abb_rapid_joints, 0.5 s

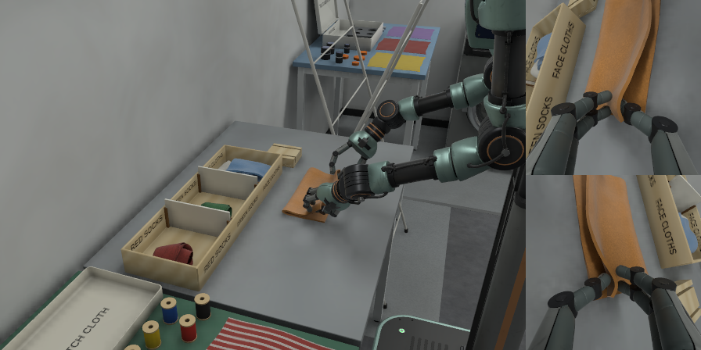R joints -18 -6 84 41 -37 -30, 408 -93 36, 55 45 -70, 82 -15 55, 6, tips 0 -12 145, 12 11 146, -12 11 146. L joints -16 -2 82 45 -38 -30, 420 115 36, 55 -46 -70, -82 -15 -55, 2, tips 0 10 144, 12 -10 146, -12 -10 146. Torso joints 940. Base. Camera 139 1247 800, 31 -81 -50, -94 -35 -1
T_ROB_R: MoveAbsJ [-17.6,-5.8,83.6,40.7,-37.4,-30.2], vmax, fine, tool0;
T_ROB_R: g_MoveTo 6.1;
T_ROB_R: Set_thumb [0.0,-12.2,145.1];
T_ROB_R: Set_index [11.5,11.1,146.3];
T_ROB_R: Set_middle [-11.5,10.9,146.4];
T_ROB_L: MoveAbsJ [-15.6,-2.2,82.2,44.6,-38.4,-30.3], vmax, fine, tool0;
T_ROB_L: g_MoveTo 2.4;
T_ROB_L: Set_thumb [0.0,9.8,144.1];
T_ROB_L: Set_index [11.5,-9.8,145.7];
T_ROB_L: Set_middle [-11.5,-9.6,145.6];
Set_torso [940.1];
Set_base [0.0,0.0,0.0];

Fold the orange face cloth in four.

T_ROB_R: MoveAbsJ [-17.1,-5.5,83.3,40.7,-37.6,-29.9], vmax, fine, tool0;
T_ROB_R: g_MoveTo 20.6;
T_ROB_R: Set_thumb [0.0,-19.2,145.3];
T_ROB_R: Set_index [11.5,18.2,146.3];
T_ROB_R: Set_middle [-11.5,18.5,146.7];
T_ROB_L: MoveAbsJ [-15.1,-2.0,82.1,44.5,-38.7,-29.8], vmax, fine, tool0;
T_ROB_L: g_MoveTo 20.5;
T_ROB_L: Set_thumb [0.0,19.7,145.2];
T_ROB_L: Set_index [11.5,-17.8,146.7];
T_ROB_L: Set_middle [-11.5,-17.6,146.6];
Set_base [-0.1,-0.1,0.0];
